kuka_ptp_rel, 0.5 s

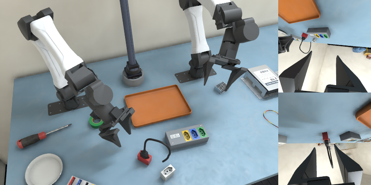R joints 26 -19 141 10 80 -9, 343 -137 881, 59 48 -65, -64 77 -1, 56. L joints -1 -39 131 45 60 -19, 288 231 967, 60 -49 -63, 55 83 -12, 75. Camera 744 -199 1554, -64 20 -74, 31 95 -1

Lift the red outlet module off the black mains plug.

R: PTP_REL {A1 1.80, A2 14.00, A3 -0.93, A4 -13.26, A5 0.09, A6 0.75}
